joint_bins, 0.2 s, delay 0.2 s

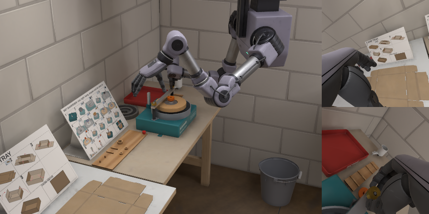R joints 5 8 101 -31 -111 91, 386 -420 188, 0 -1 -100, -21 -98 1, 22, tips 15 27 124, 22 64 125, 5 64 125, -12 43 56, -28 40 51. L joints 54 27 96 28 -112 3, 592 425 527, 0 0 -100, -100 0 0, 96, tips 15 12 123, 26 -105 124, 5 -106 125, -16 -106 122, -40 -102 103. Torso joints 663. Base. Camera 725 1995 1202, -10 -90 -43, -99 12 -1

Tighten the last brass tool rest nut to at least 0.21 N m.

108 134 150 139 162 81 65 128 126 128 128 129 128 128 129 128 128 128 128 128 128 128 128 128 128 128 128 128 255 128 128 128 128 128 128 128 128 128 128 128 128 128 128 128 128 128 128 128
